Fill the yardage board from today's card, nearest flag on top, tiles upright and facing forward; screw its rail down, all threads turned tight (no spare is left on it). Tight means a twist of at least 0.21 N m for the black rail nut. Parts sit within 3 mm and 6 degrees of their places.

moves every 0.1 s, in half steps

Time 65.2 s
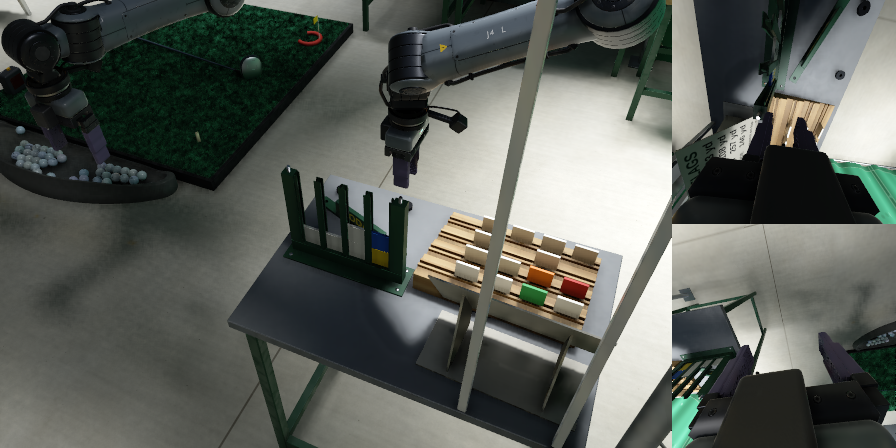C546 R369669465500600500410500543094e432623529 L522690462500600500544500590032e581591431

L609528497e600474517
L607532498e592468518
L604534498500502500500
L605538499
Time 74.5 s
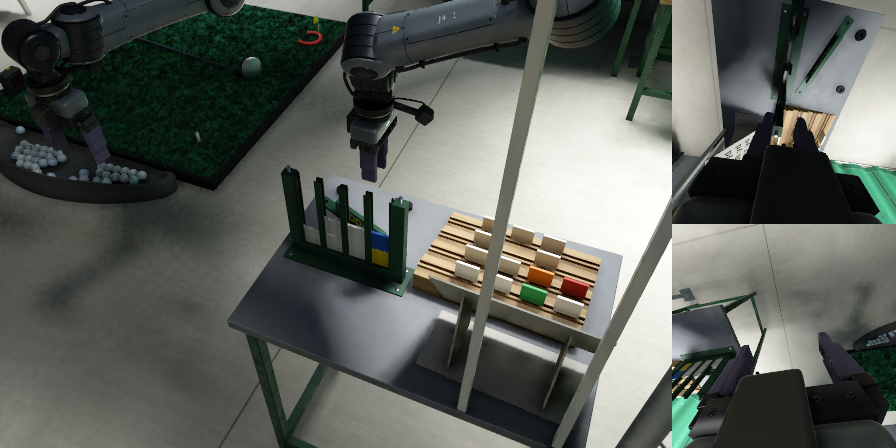C546 R369669465500600500410500543094e432623529 L507684459499600500544501590032e564586426

L597516462502502499500
L593532462
L589548467
L583560469
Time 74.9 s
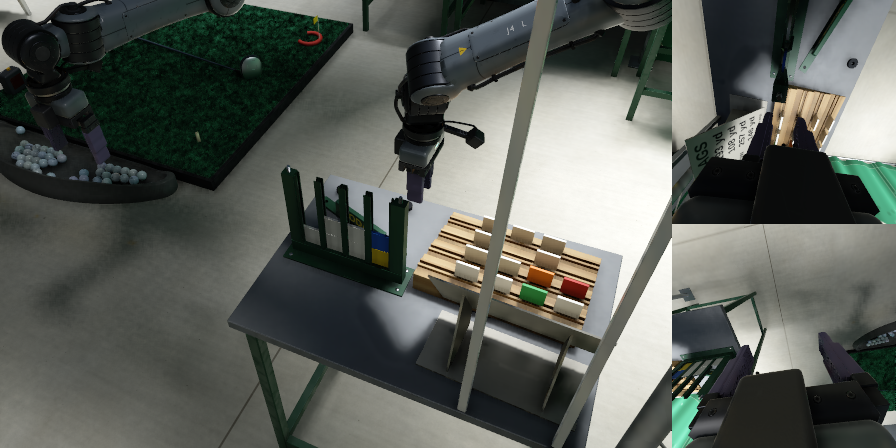C546 R369669465500600500410500543094e432622529 L527692451500600500545500589032e585582427

L575570472500502500500
L569576473
L561582476e518516517
L555586478498502501500e506522516
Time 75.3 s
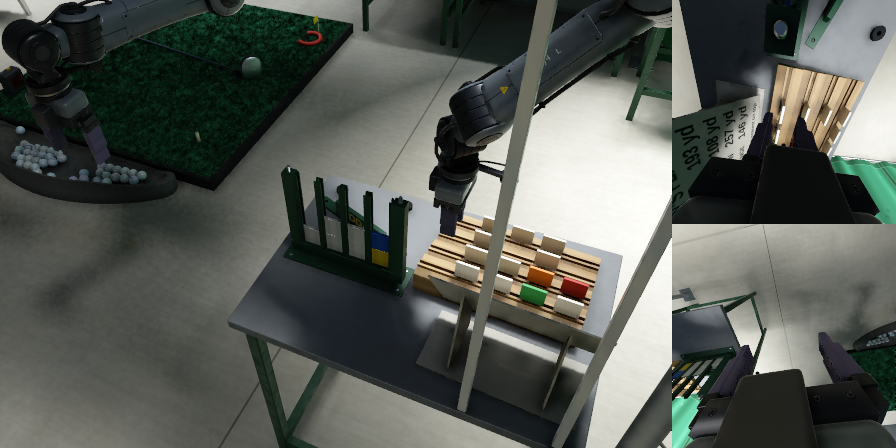C546 R369669465500600500410500543094e432622529 L542709445500600500546500589032e593585431

L547588481e495530518
L544584483
L530564487
L517540493
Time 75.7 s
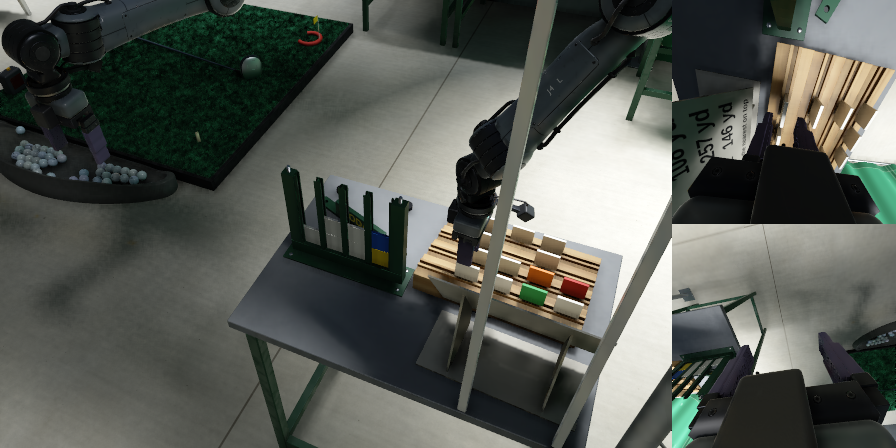C546 R369669465500600500410500543094e432622530 L550725442500600500546500589032e592592435

L508520497
R500500500
hold
L499498498
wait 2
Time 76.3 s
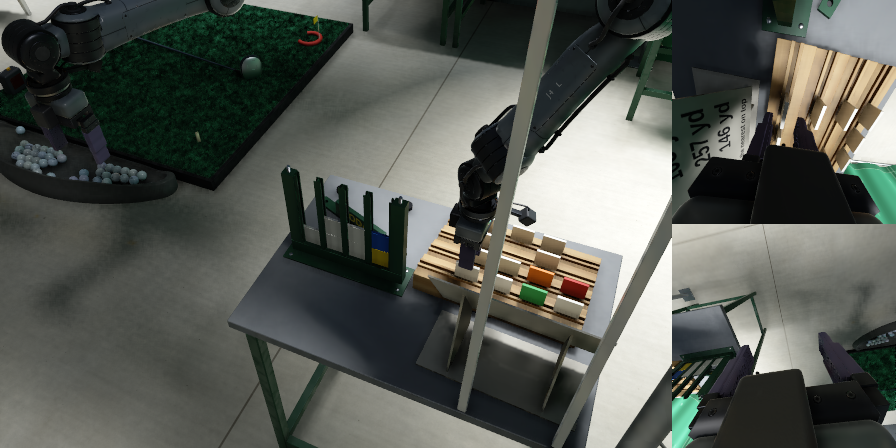C546 R369669465500600500410500543094e432622530 L550727441500600500546500589032e591593436

L500520500500502500500
L500540500500502500468
L499540503
L498528501
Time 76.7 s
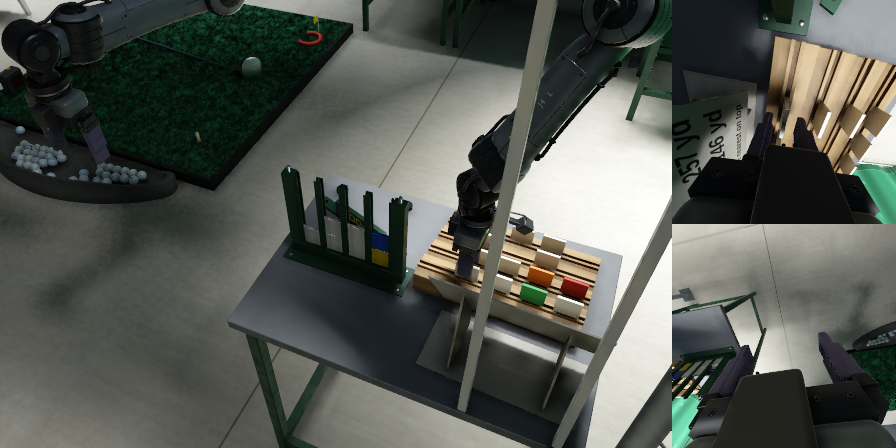C546 R369669465500600500410500543094e432622530 L550733442500600500547500588032e588597438

L501514497
hold
hold
hold
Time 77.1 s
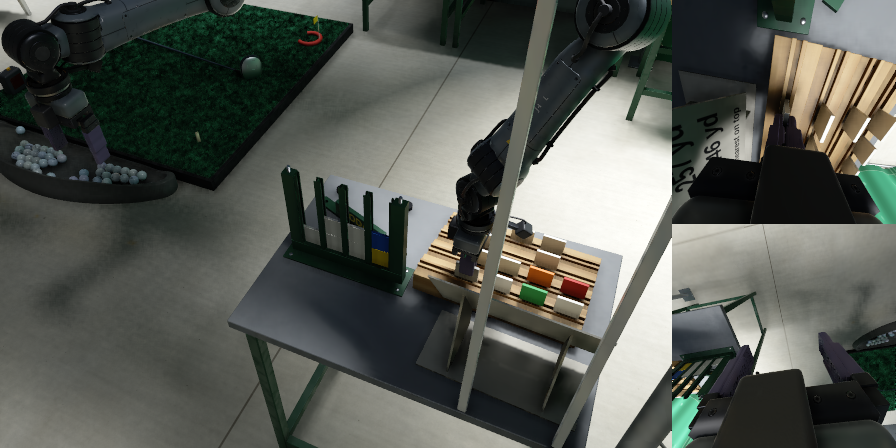C546 R369669465500600500410500543094e432622530 L550735441500600500547500588005e587598439

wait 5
L499500498
hold
hold
L499482498
L497460499
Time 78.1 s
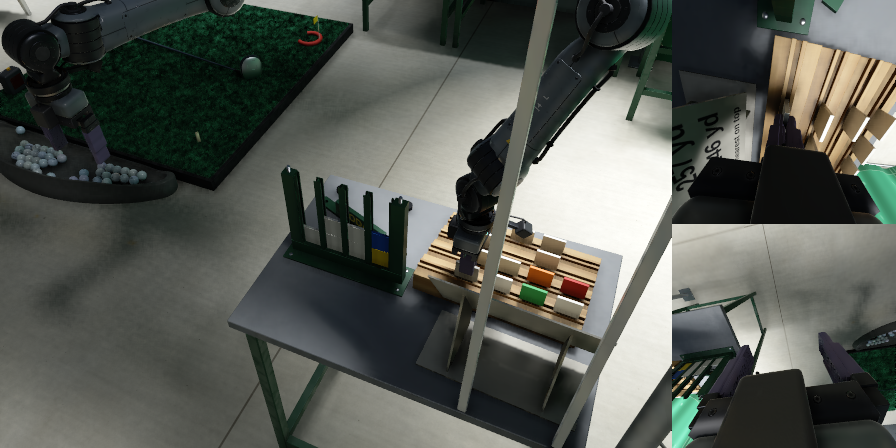C546 R369669465500600500410500543094e432622530 L550734442500600500547500588005e587597438

L491434501e525460476
L479416509502498499500e527450472
L472404512e527452475
L467402515e524454479
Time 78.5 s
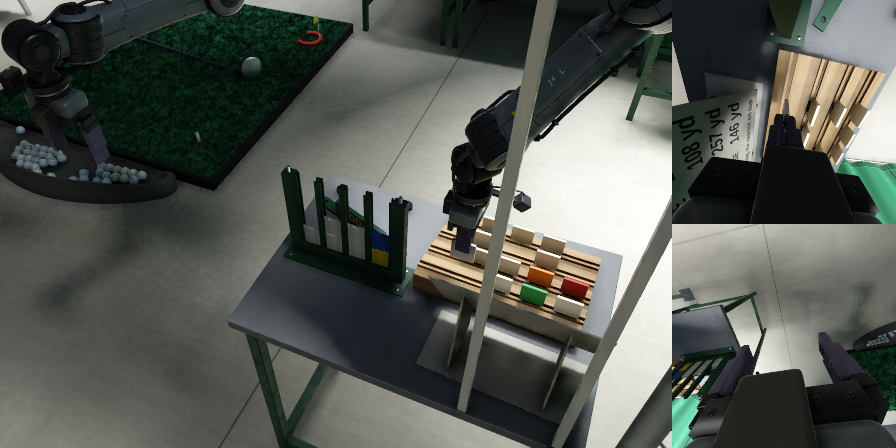C546 R369669465500600500410500543094e432623529 L546716443500600500546500589005e594588433

L462402516e514460481
L457404519e502464482
L451408521500498500500e489472481
L445412522
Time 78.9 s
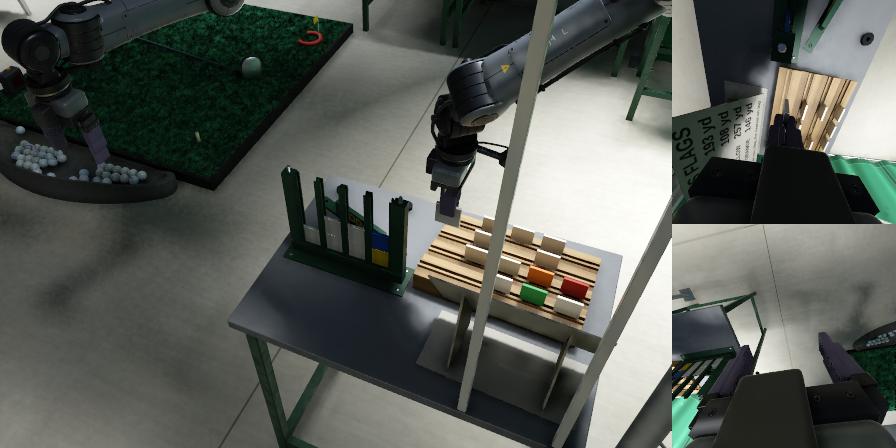C546 R369669465500600500410500543094e432622529 L537695447499600500546500589005e595579429

L437420525
L429426531
L420438535501498497500
L414452536e400506480
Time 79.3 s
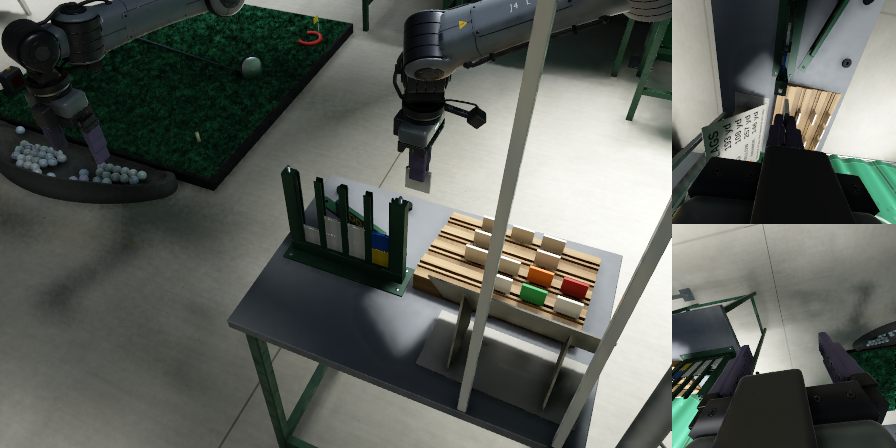C546 R369669465500600500410500543094e432623530 L522679453500600500545500589005e583578424

L406468539e390508487
L401482540e380504494
L400500541500498500500e376500501
L401512540e385508515
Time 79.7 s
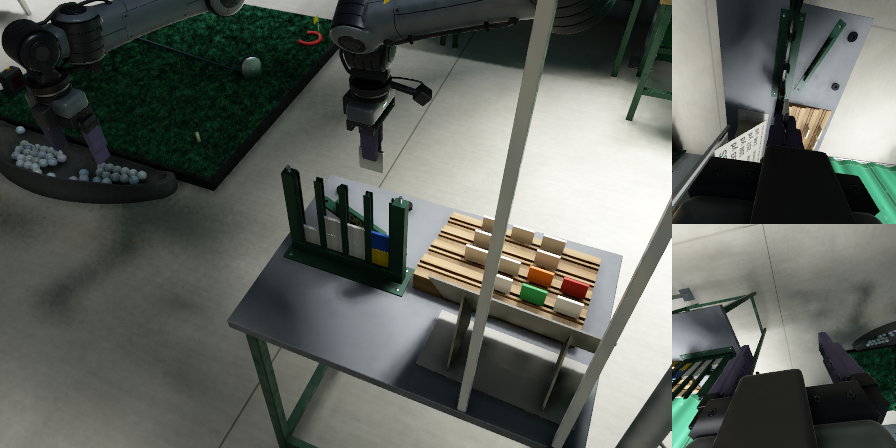C546 R369669465500600500410500543094e432623530 L501674461500600500544500590005e557579423

L404524540e397522530
L407532541e409528540
L410538538501498502500e417528546
L419540533
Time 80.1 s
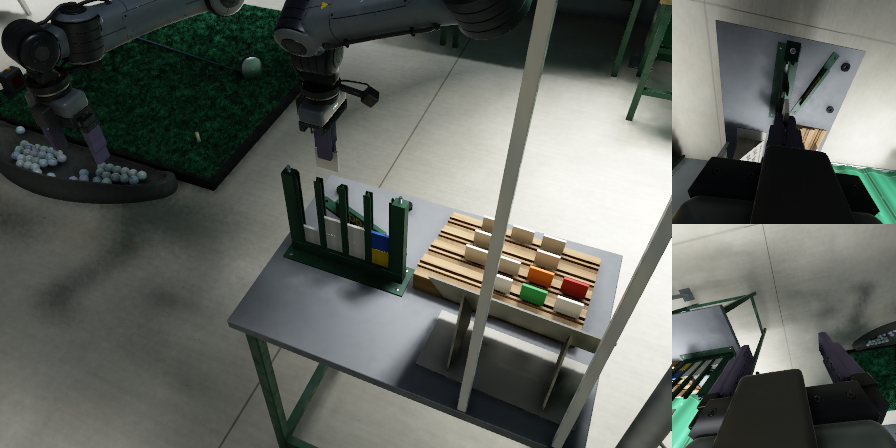C546 R369669465500600500410500543094e432622530 L480681470500600500543500590005e536585431

L442532524
L462522516
L482510505
hold
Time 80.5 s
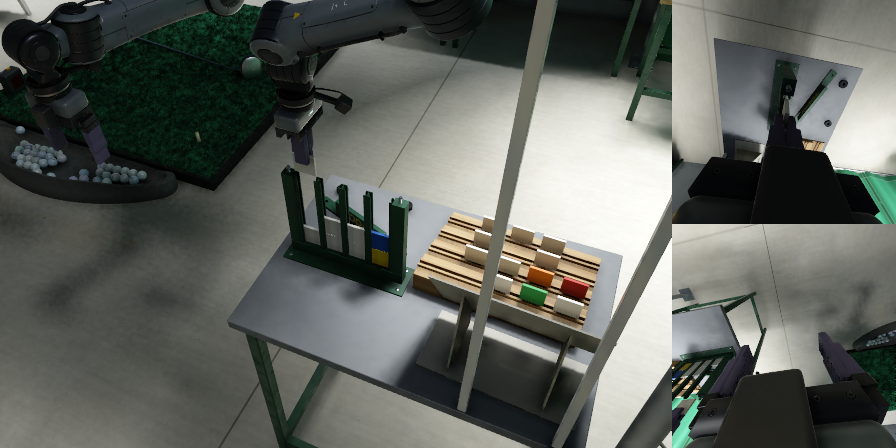C546 R369669465500600500410500543094e432622530 L471686474500600500543500590005e528588437

L500500500
hold
hold
hold
L501506502
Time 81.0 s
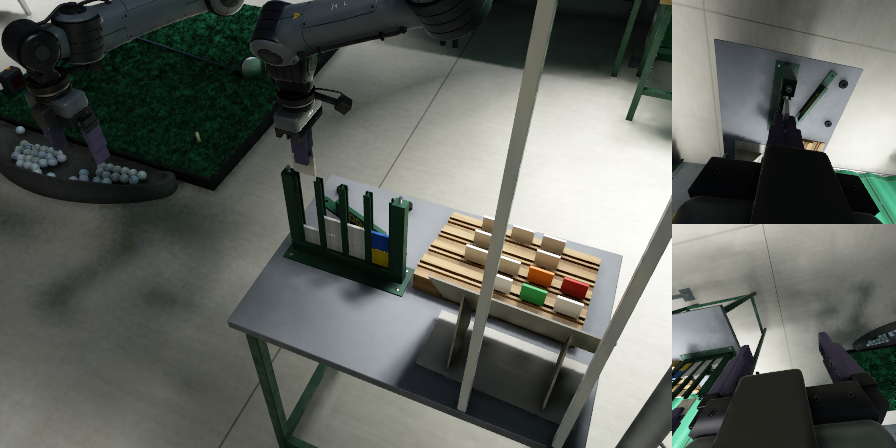C546 R369669465500600500410500543094e432622530 L471687474500600500543500590005e528588437

L501514502
L501526502
L500536500
L502550499
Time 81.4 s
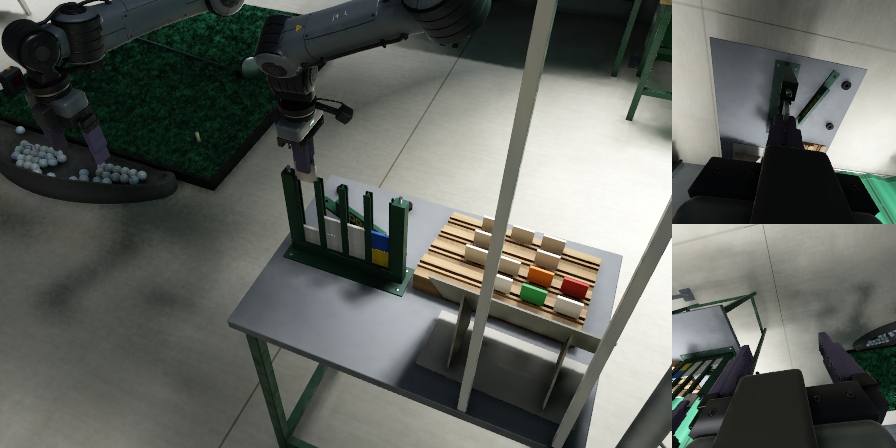C546 R369669465500600500410500543094e432622530 L471693474500600500543500590005e528590439

L500564500
L500572500
L501574502498498501527e491528530
L500560500
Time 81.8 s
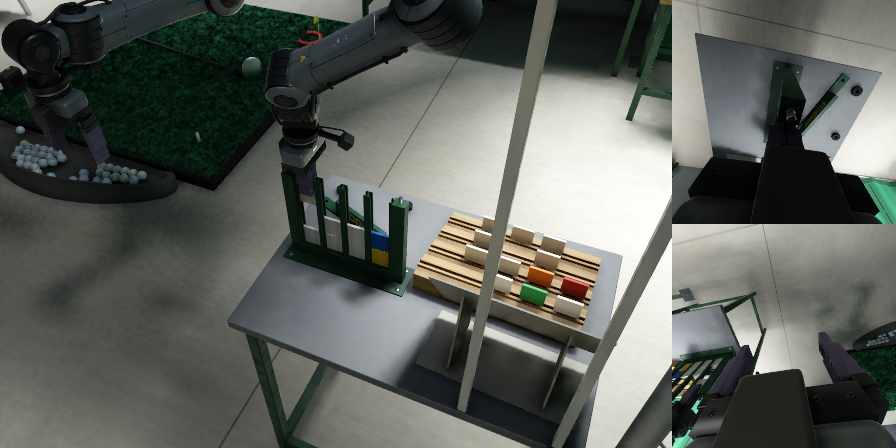C546 R369669465500600500410500543094e432622530 L471709474500600500542500591005e526597446

L500540500
L500520500
hold
hold
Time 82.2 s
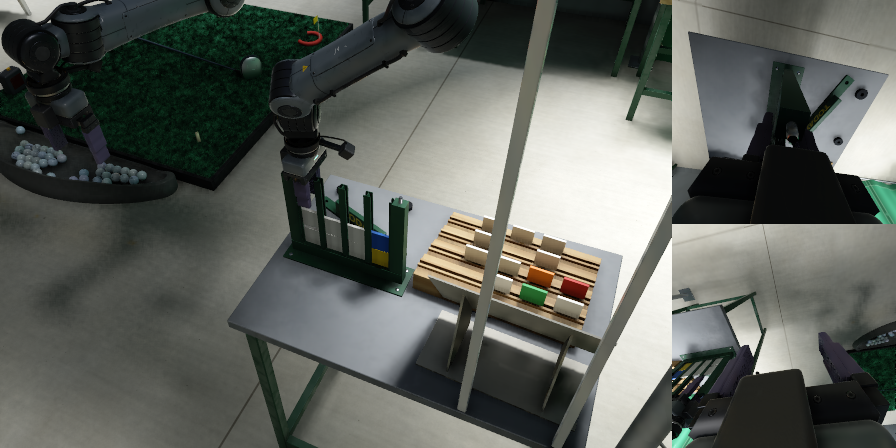C546 R369669465500600500410500543094e432623530 L471713474500600500542500591032e526599448

hold
hold
hold
L500476500
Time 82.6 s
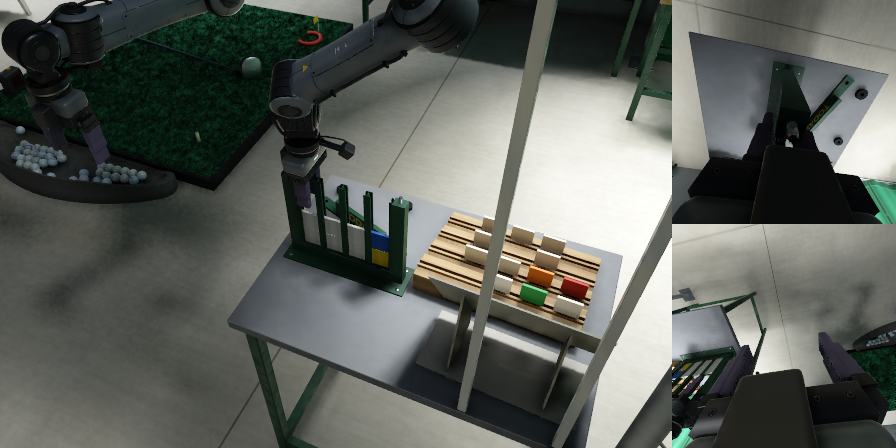C546 R369669465500600500410500543094e432623530 L471712474500600500542500591032e526599448

L500450500
L499426498
L506412498e509460460
L534412489
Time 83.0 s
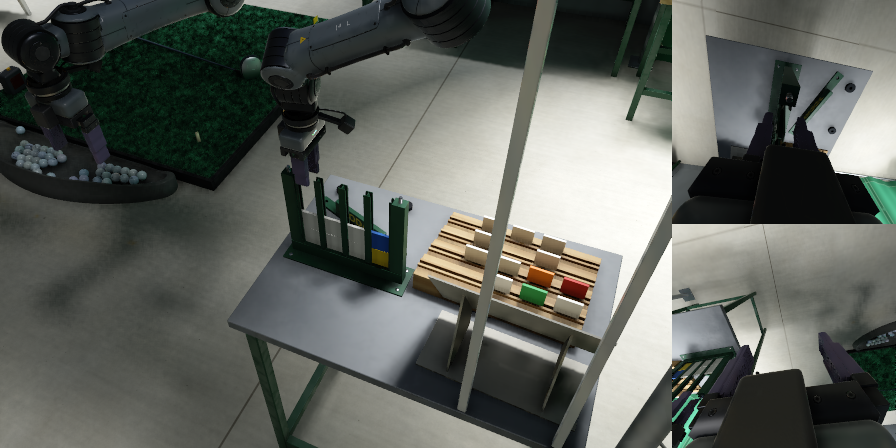C546 R369669465500600500410500543094e432622529 L472695474499600500542501591032e528593441

L564424481501502497500
L590444473
L599462472
L607482469e596476457
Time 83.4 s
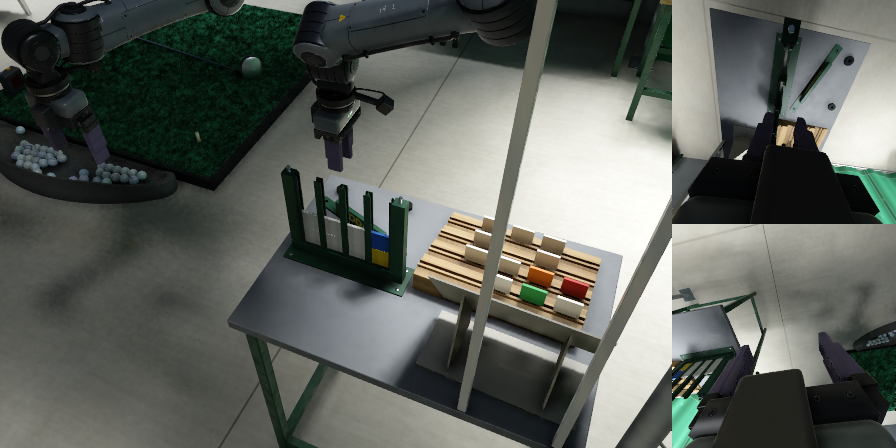C546 R369669465500600500410500543094e432622530 L492684468500600500543500590032e544586429

L609498468500502500500e602478465
L609510468e607482477
L607518469
L605524470
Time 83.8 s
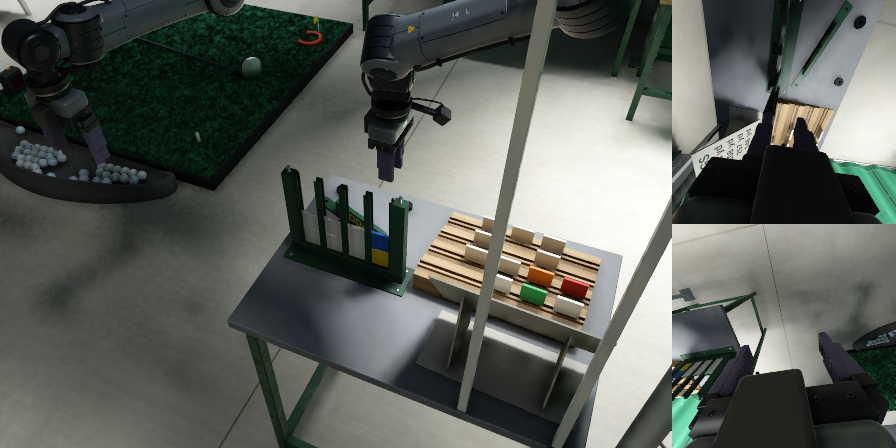C546 R369669465500600500410500543094e432622530 L515686461500600499544501590032e567582424

L604530472502502499500
L603534470e598482509
L601538471e591480514
L599542472e585484520
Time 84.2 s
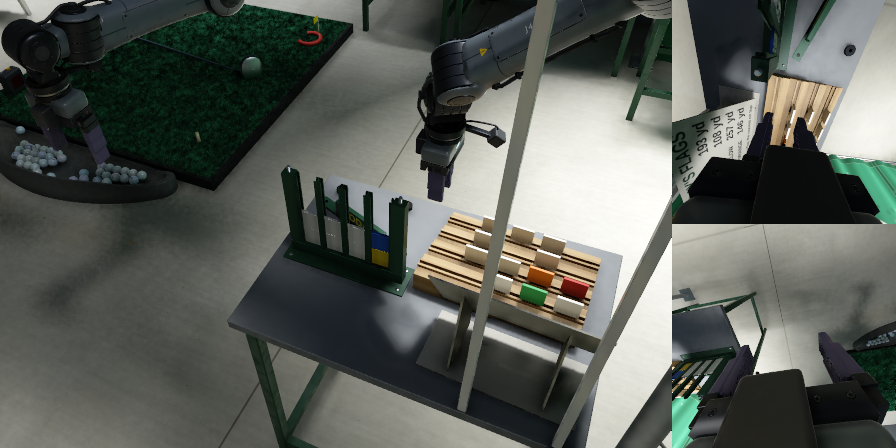C546 R369669465500600500410500543094e432622530 L538694454500600500545500589032e589578426

L598546473
L595550473498502501500e579498536
L594552471e568500537
L595554473500502500500e554502534
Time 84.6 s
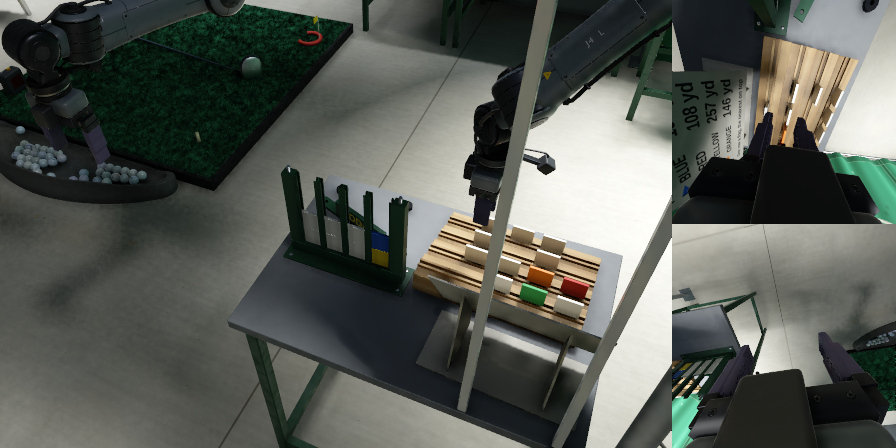C546 R369669465500600500410500543094e432623529 L559705448500600500546500589032e605577432

L591556470e545508535
L589562474e533514531
L587564475e514518522
L580566475
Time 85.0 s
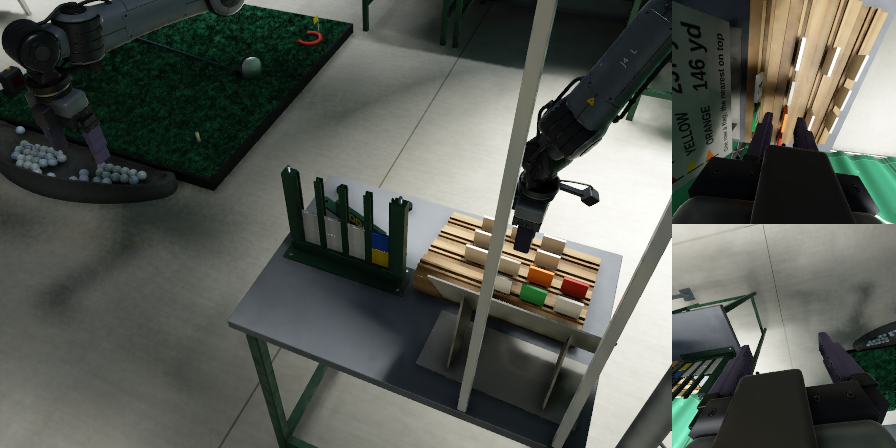C546 R369669465500600500410500543094e432622530 L578719442500600500546500589032e611580439

L570568479500502500500
L549558487
L526540492
L509518496
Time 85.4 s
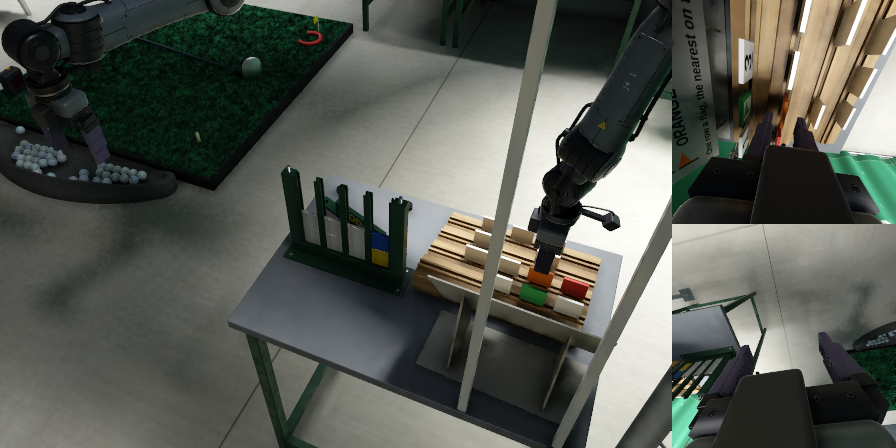C546 R369669465500600500410500543094e432622530 L587730440500600500547500588032e609587441

hold
L500500500
hold
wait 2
L500522500
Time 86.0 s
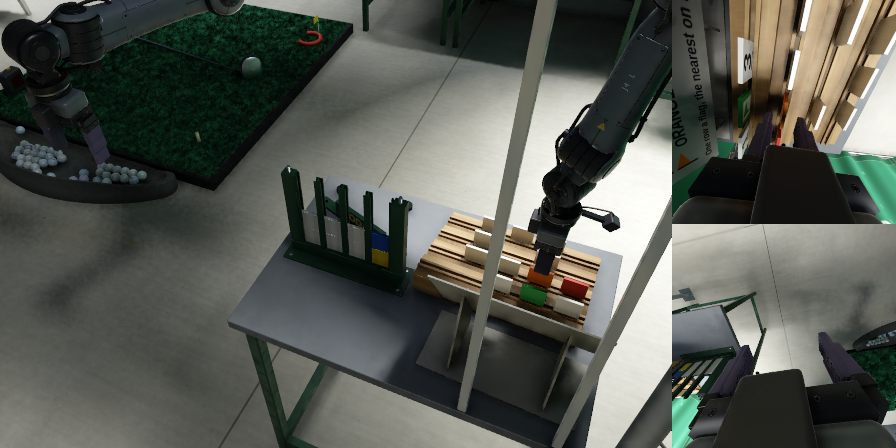C546 R369669465500600500410500543094e432622530 L587731439500600500547500588032e608588441

L500540500500500500468
L497540502
L500526500
L502514499
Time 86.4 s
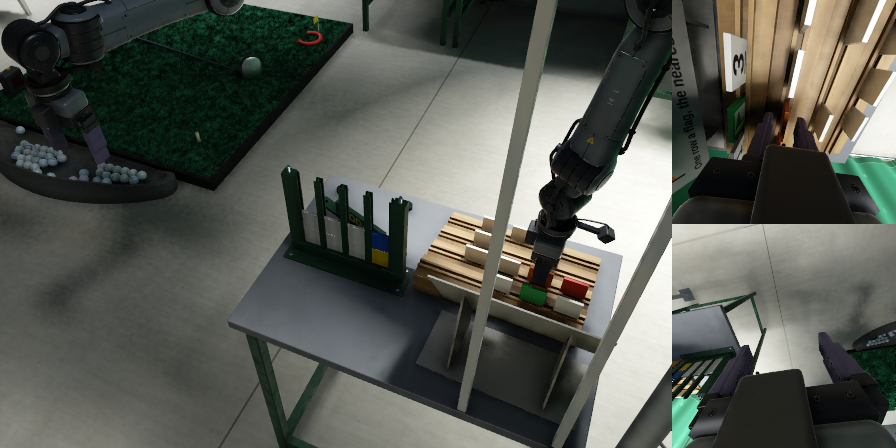C546 R369669465500600500410500543094e432622530 L587738440500600500547500588025e603594443

L500504500
hold
hold
L500500500
hold
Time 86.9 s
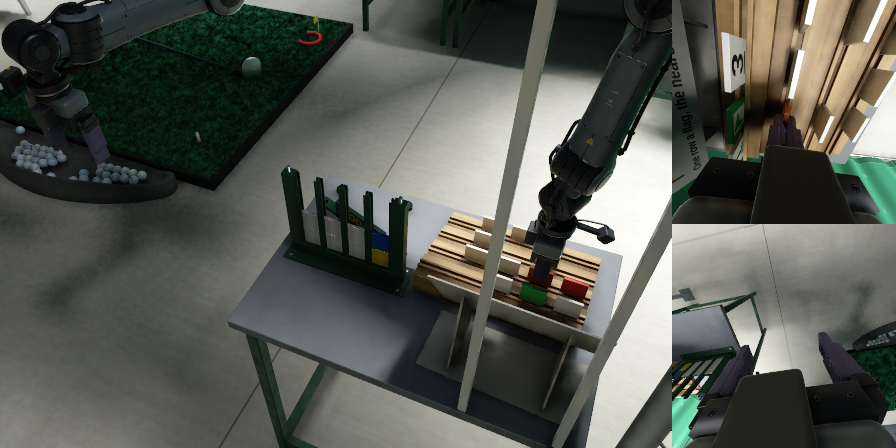C546 R369669465500600500410500543094e432622530 L587738440500600500547500588005e603595444

hold
L500482500
L500462500
L497434499e537444480
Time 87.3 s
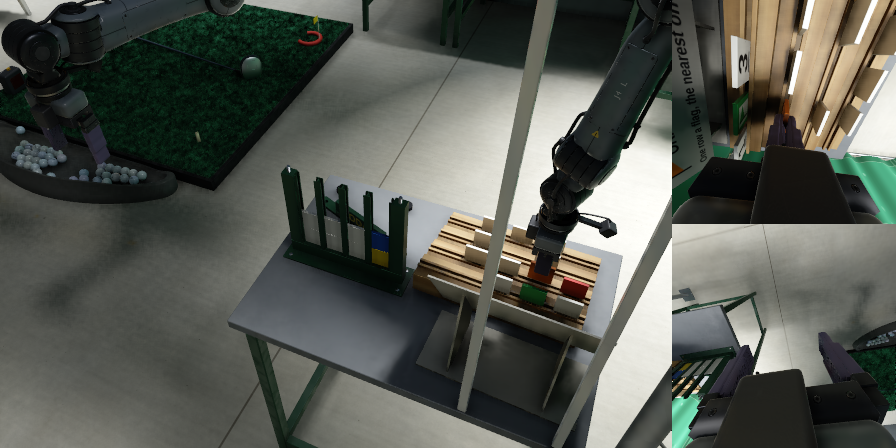C546 R369669465500600500410500543094e432622530 L587733440500600500547500588005e606591443

L489414502e545430482
L479404504500498500500e548428489
L467404508
L455408511
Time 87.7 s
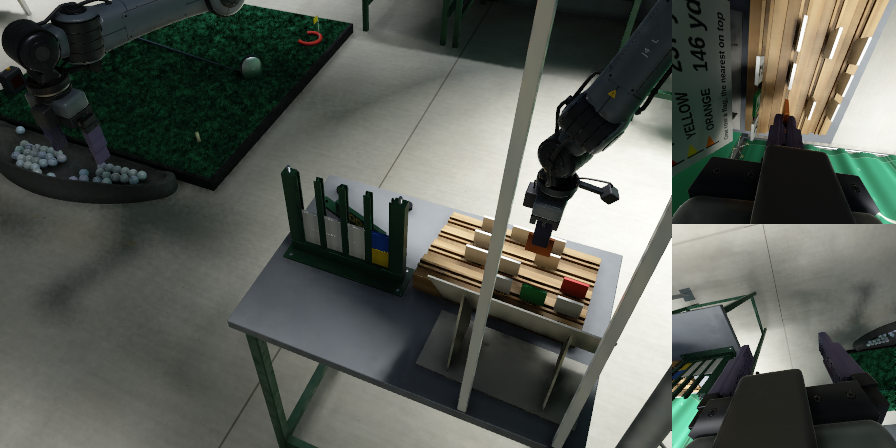C546 R369669465500600500410500543094e432622529 L581712441500600499546500589005e616576440

L446412512
L437418513
L430424513501498502500
L423430515e481486479
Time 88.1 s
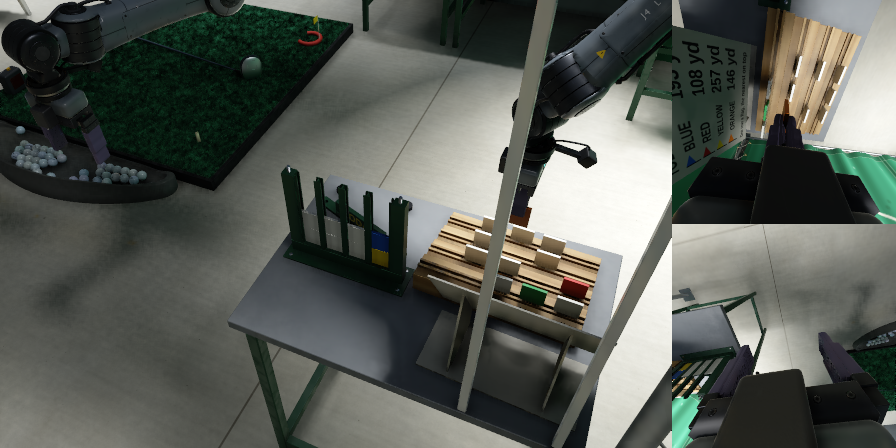C546 R369669465500600500410500543094e432622530 L567694444499600500545501589005e620569439

L418436518502498499500
L412442520
L410448520
L409456518500498500500
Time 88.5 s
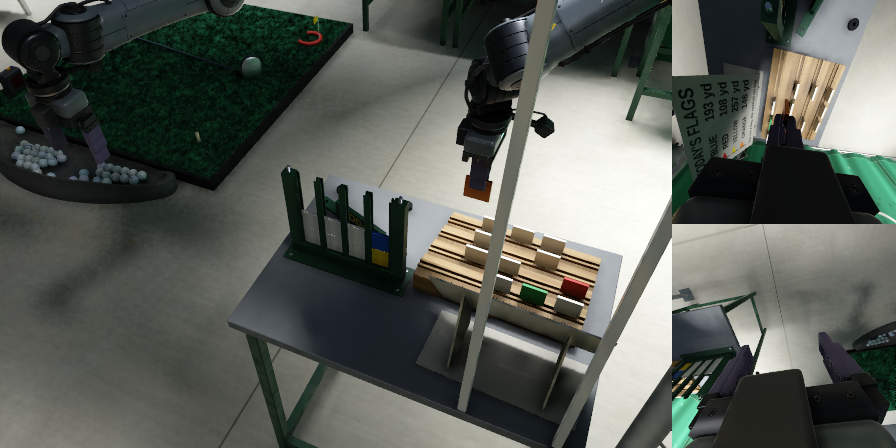C546 R369669465500600500410500543094e432622530 L548681448500600500544500590005e610569432

L405462520e413516457
L401470521
L398478520
L399490522
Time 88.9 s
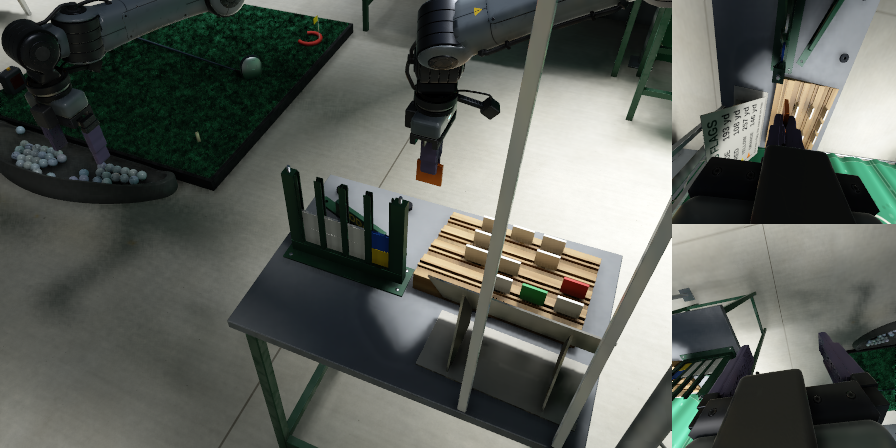C546 R369669465500600500410500543094e432622530 L526676452500600500544500590005e590573424

L402504522500498500500
L411528521e400532497
L426548516500498500500
L455548508
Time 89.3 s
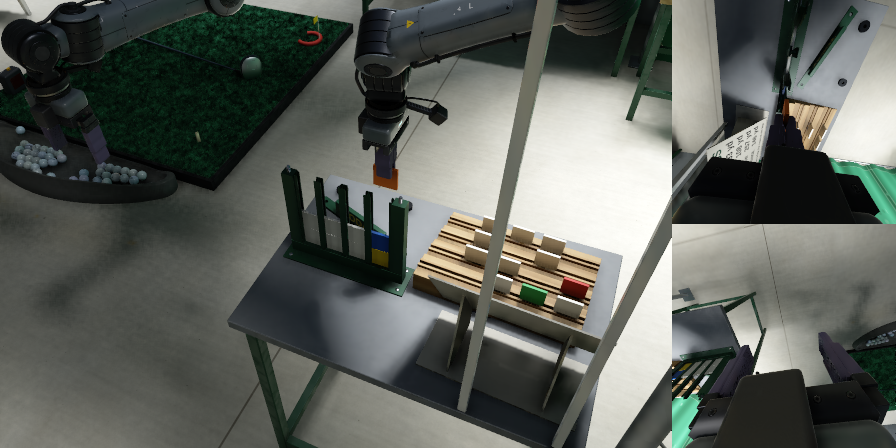C546 R368669465500600500410500543094e432622530 L508683456500600500542500591005e568581423

L483536504
L497520499
hold
hold
hold
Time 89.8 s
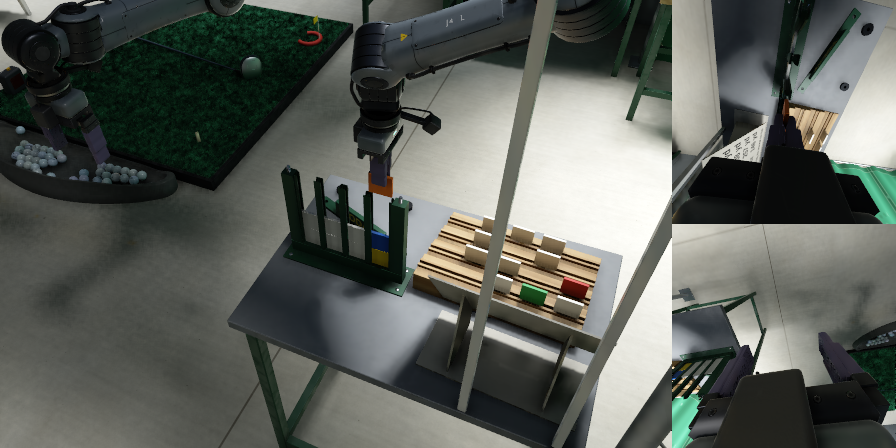C546 R369669465500600500410500543094e432622530 L507686457500600500543500591005e566584425

L500504500
L500512500
L501526502
L501538502
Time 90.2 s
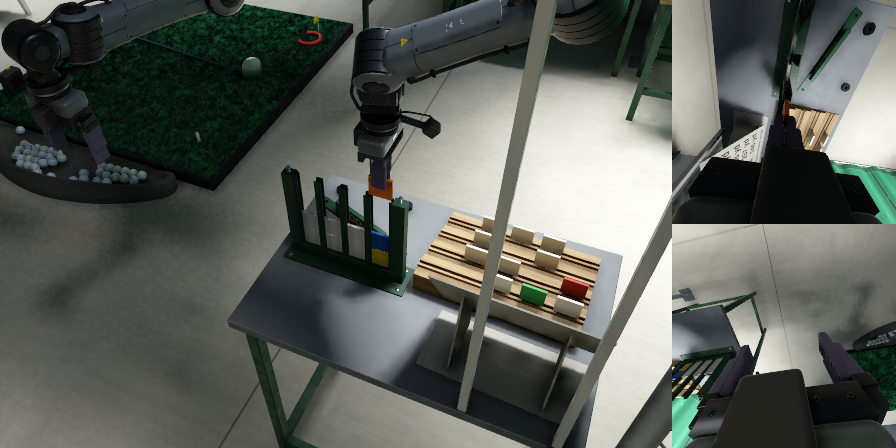C546 R369669465500600500410500543094e432622530 L508689457500600500543500591005e566585426

L500554500
L500566500
L500578500e483532521
L500580500500500500527e478532522
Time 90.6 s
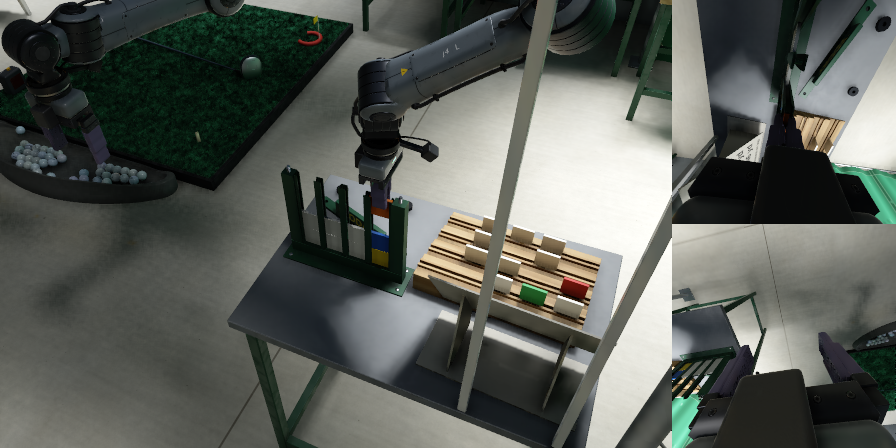C546 R369669465500600500410500543094e432622530 L508704457500600500543500590005e563592430

L500564500
L500544500
L500522500
hold
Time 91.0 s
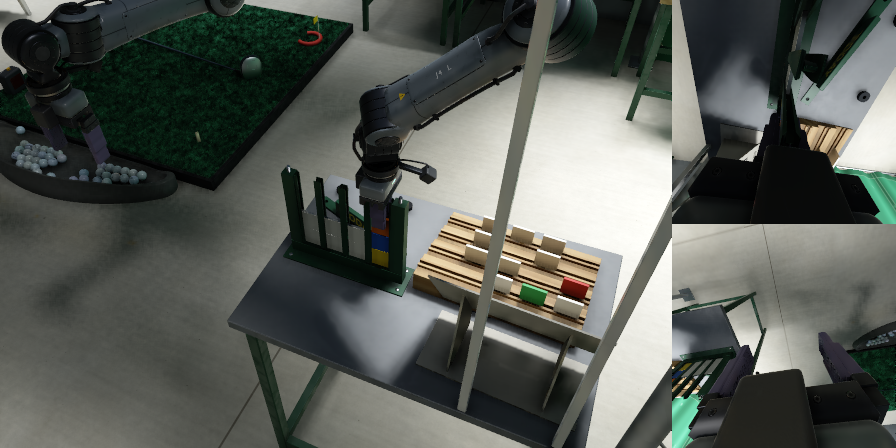C546 R369669465500600500410500543094e432623530 L508714457500600500543500590023e561596433

L500500500
hold
hold
hold
L500474500
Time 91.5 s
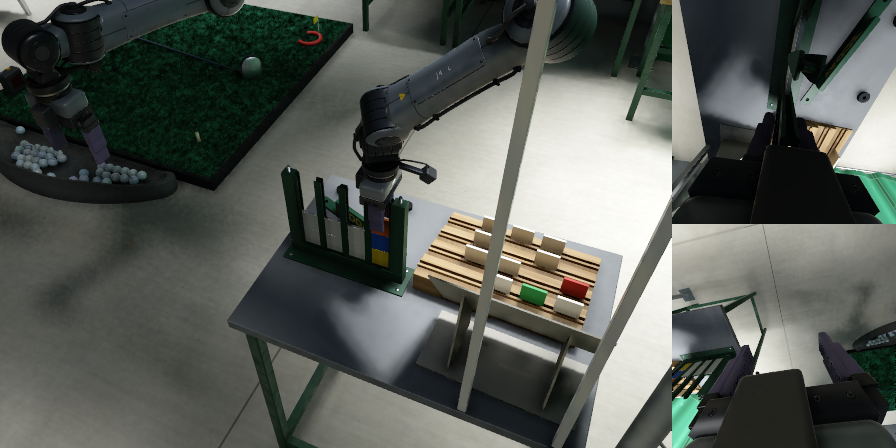C546 R369669465500600500410500543094e432623530 L508714457500600500543500590032e561596433

L500444500
L501418497e517462472
L506404501e520454469
L533408507e542454472
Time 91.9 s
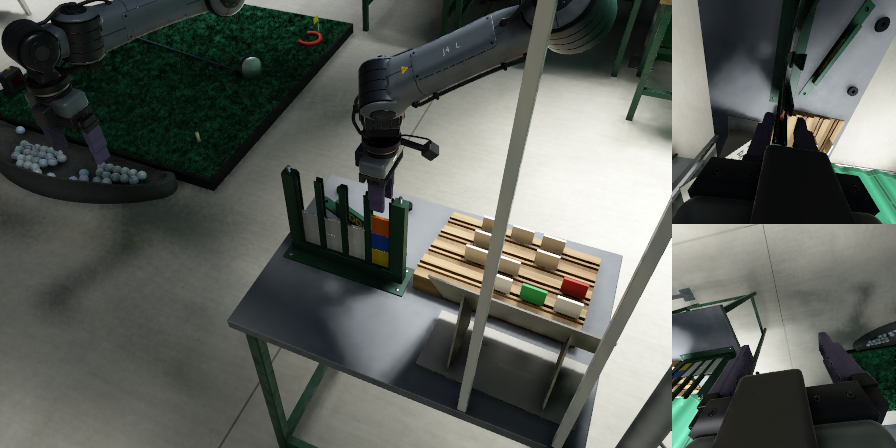C546 R369669465500600500410500543094e432623529 L508698457500600500543500590032e565589428

L566426516500502500500
L592462523
L603494525
L603526525502502499500
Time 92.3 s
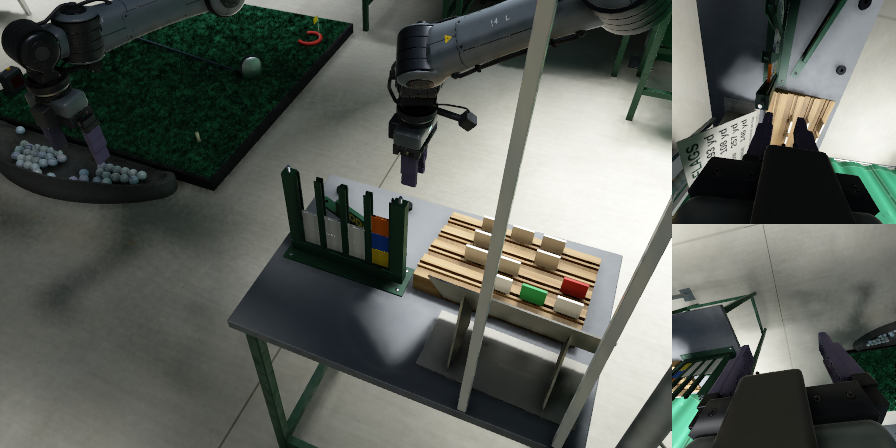C546 R369669465500600500410500543094e432623529 L526688461500600500543500590032e583583426

L599546523e582498525
L594560521e569502528
L588566520500502500500e559506530
L587570521e557514539
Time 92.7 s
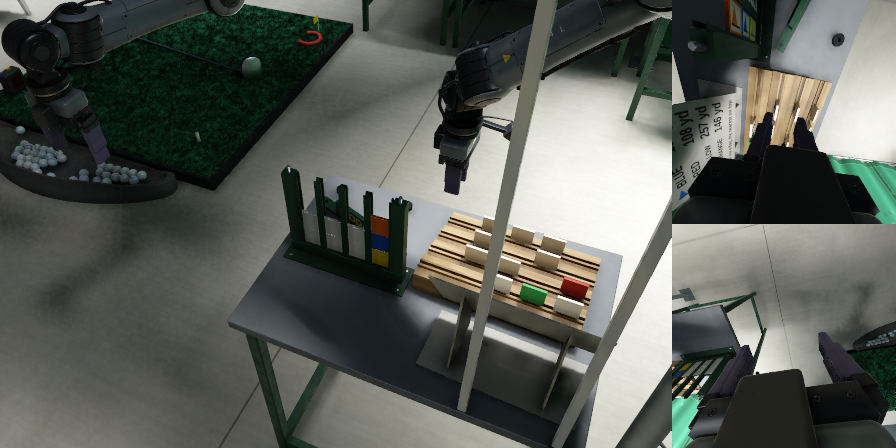C546 R369669465500600500410500543094e432622529 L546700466500600500545500589032e598583432

L585572520e555518543
L583574519e547524545
L580576519498502501500e537526545
L580576519e524528539
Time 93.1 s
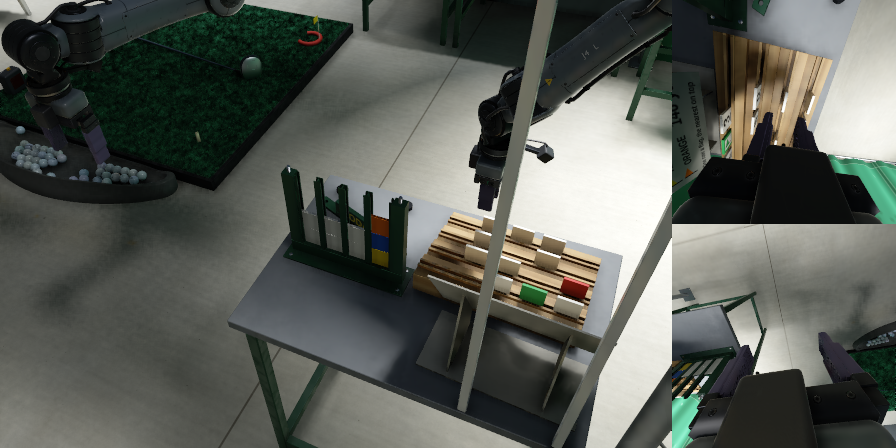C546 R369669465500600500410500543094e432622529 L565717470500600500545500589032e608588442

L579574517500502500500e521530542
L577572518
L574568518
L557552513
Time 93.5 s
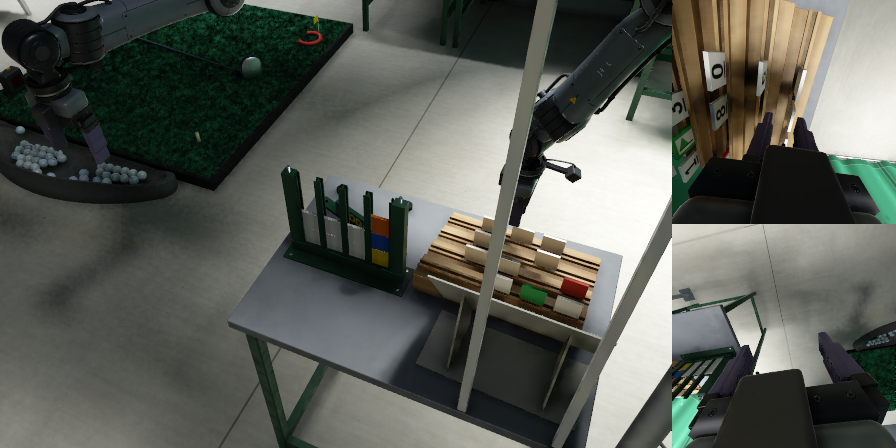C546 R369669465500600500410500543094e432622530 L582733474500600500546500589032e610596450

L537532509
L517514503
hold
L499500498500502500500
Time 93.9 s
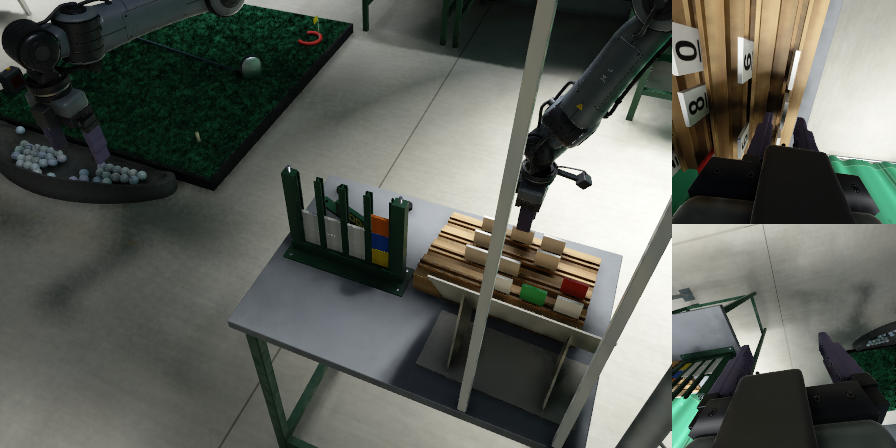C546 R369669465500600500410500543094e432622530 L587737475500600500546500589032e610598452

hold
hold
L500520500
L500540500500500500468
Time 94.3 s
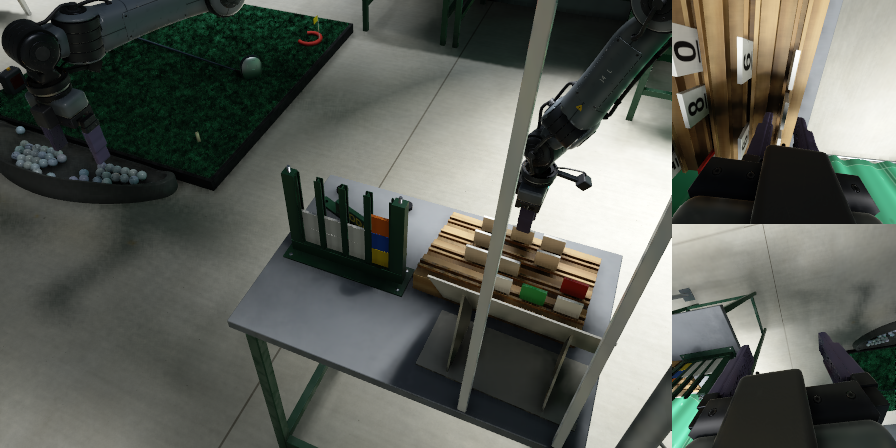C546 R369669465500600500410500543094e432622530 L587739474500600500547500588032e609599452

L499540503
L501526502
L503512501
hold
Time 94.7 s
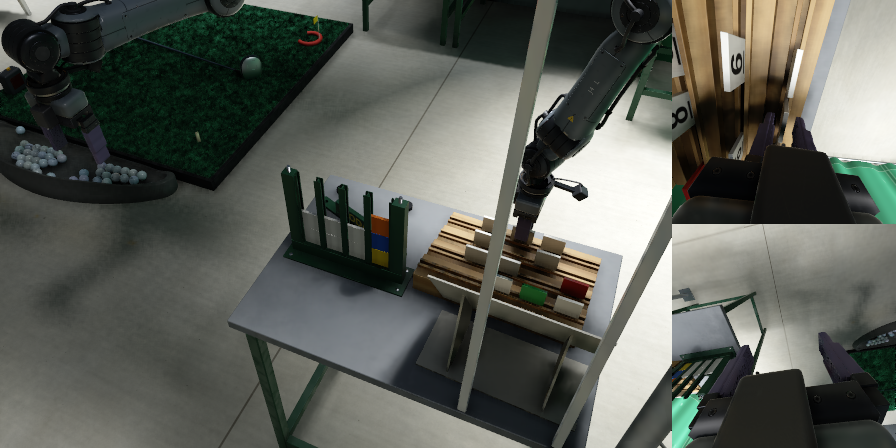C546 R369669465500600500410500543094e432622530 L587745475500600500547500588021e605604455

hold
hold
hold
hold
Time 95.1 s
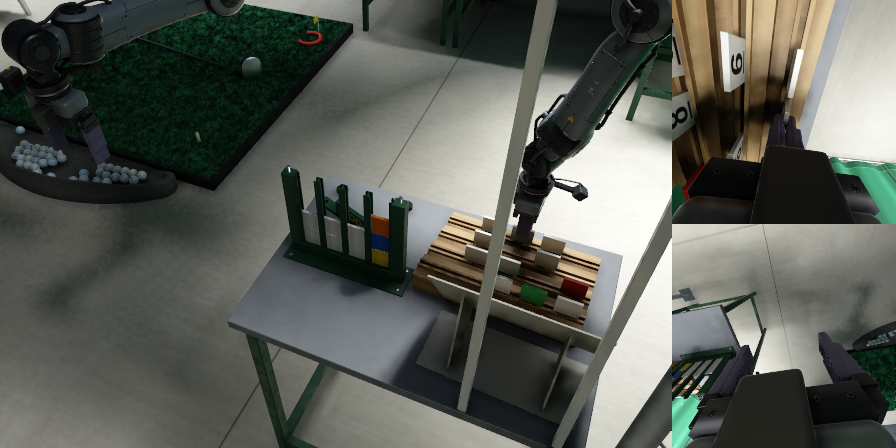C546 R369669465500600500410500543094e432622530 L587745475500600500547500588005e605604455

L500484500
L497462499
L495436496e533452473
L486416497500498500500e540438471
